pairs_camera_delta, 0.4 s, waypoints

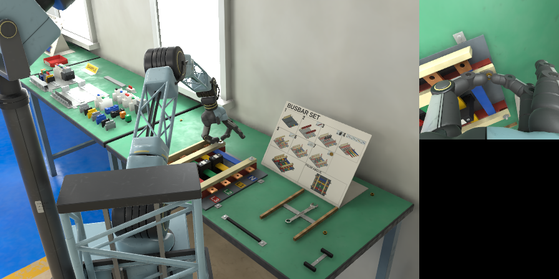R 49 3 2002, 23 81 53, 92 -36 16, 6, tips 0 -15 158, 30 103 173, 0 14 161, -30 99 175. Base. Camera 1066, -4 -87 -49

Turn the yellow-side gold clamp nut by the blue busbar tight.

position x=+0 y=+2 z=-1 rotation rx=+1.3 ry=+38.3 rz=+21.4 grip=-6 thumb thumb_x=+0 thumb_y=+6 thumb_z=-3 index index_x=+0 index_y=-2 index_z=+1 middle middle_x=+0 middle_y=-11 middle_z=-6 ring ring_x=+0 ring_y=-2 ring_z=+1 | base forward=+0 left=+0 turn_left=+0.0
